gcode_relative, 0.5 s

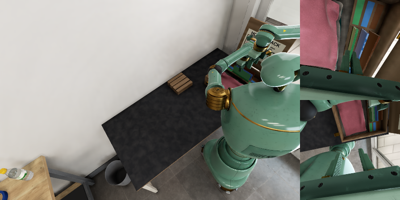R 331 37 393, 0 -1 -100, 71 -70 1, 44. L 541 11 110, -3 -3 -100, 71 -71 0, 5. Base. Camera -445 364 1203, 50 25 -83, 18 -97 -19

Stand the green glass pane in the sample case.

T2 G91 G1 X-4.5 Y-3.4 Z-8.5 A1.5 B-1.3 C0.0 S0.1
